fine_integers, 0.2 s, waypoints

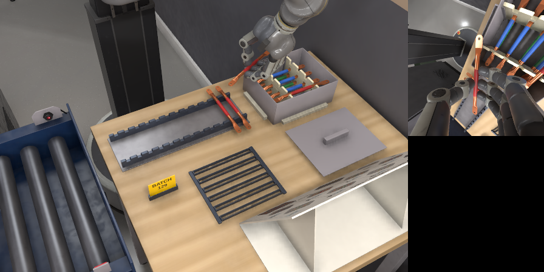R 477 193 977, -40 -18 -90, 83 34 -44, 4, tips 0 -14 175, 30 13 177, 0 13 178, -30 13 177. Base. Camera 1222 -352 1714, -58 30 -75, 47 88 -1
47688,19310,97721,-15785,-23679,5517,394,0,-1440,17549,3034,1298,17730,0,1284,17805,-3034,1285,17748,0,0,0

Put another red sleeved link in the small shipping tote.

47375,25385,97605,-18124,-21493,4907,0,0,15,16898,3034,634,17460,0,496,17508,-3034,626,17472,18,1,-1
